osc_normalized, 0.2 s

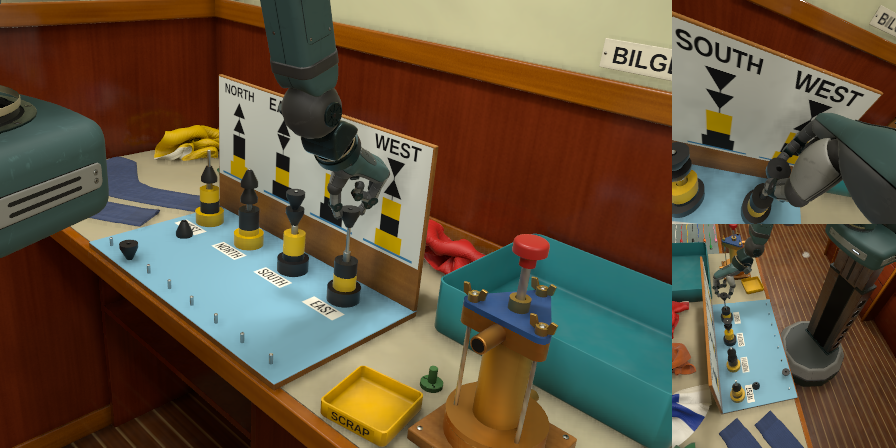R 623 -114 994, 22 27 -94, 78 -63 0, 14, tips 15 26 124, 15 66 125, 6 45 62. Camera -267 -483 1400, 83 37 -41, 43 -90 6

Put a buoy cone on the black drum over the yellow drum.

[-0.002, 0.000, -0.153, 0.000, 0.000, 0.000, 1.00, 0.000, 0.000, 0.000, 0.000, 0.000, 0.000, 0.000, 0.000, 0.000]
